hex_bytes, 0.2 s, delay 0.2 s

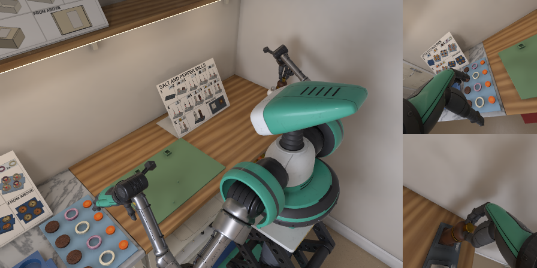R 464 853 1473, -1 100 -1, 75 1 66, 17, tips 15 31 124, 23 62 125, 7 64 125, -10 42 56, -22 42 51. L -263 798 556, 0 100 0, 88 0 -47, 96, tips 15 12 123, 21 -106 124, 4 -106 125, -13 -107 122, -28 -104 102. Base. Camera 1037, 0 65 76, 100 0 0

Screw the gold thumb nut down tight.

800800800800800800FB9800800800800800800800800800800800800800800800800800800800800800000800800800800800800800800800800800800800800800800800800
